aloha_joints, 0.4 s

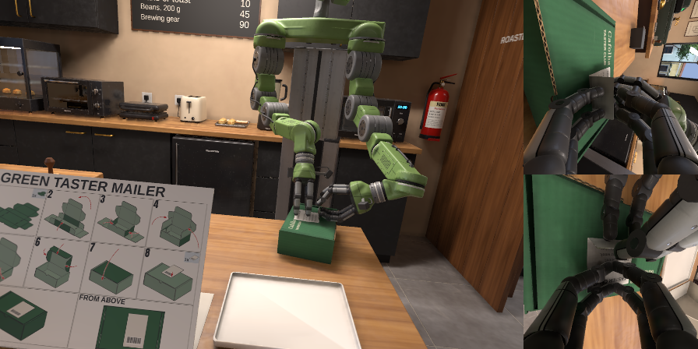R joints -36 -9 71 29 13 -78 46, 549 96 866, 43 13 -89, 87 21 45, 0, tips 18 -3 145, 18 8 147, -18 8 148, -18 -2 145. L joints 22 17 41 18 104 -126 112, 549 156 893, 4 -90 -43, 1 -43 90, 18, tips 18 16 147, 18 -18 146, -18 -16 146, -18 16 146. Torso joints 746. Base. Camera 1475 233 1243, -92 -28 -28, -31 95 8
[0.382, 0.288, 0.723, 0.307, 1.821, -2.194, 1.959, 0.14, 0.018, 0.016, 0.147, 0.018, -0.018, 0.146, -0.018, -0.016, 0.146, -0.018, 0.016, 0.146, -0.623, -0.157, 1.239, 0.514, 0.230, -1.366, 0.799, 0.00, 0.018, -0.003, 0.145, 0.018, 0.008, 0.147, -0.018, 0.008, 0.148, -0.018, -0.002, 0.145, 0.746, 0.000, 0.000, 0.000]

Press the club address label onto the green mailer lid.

[0.411, 0.349, 0.669, 0.275, 1.820, -2.214, 1.937, 0.14, 0.018, 0.016, 0.147, 0.018, -0.017, 0.147, -0.018, -0.016, 0.147, -0.018, 0.017, 0.146, -0.617, -0.138, 1.211, 0.499, 0.225, -1.349, 0.790, 0.00, 0.018, 0.004, 0.142, 0.018, -0.009, 0.140, -0.018, -0.009, 0.140, -0.018, 0.007, 0.140, 0.745, 0.000, 0.000, 0.000]
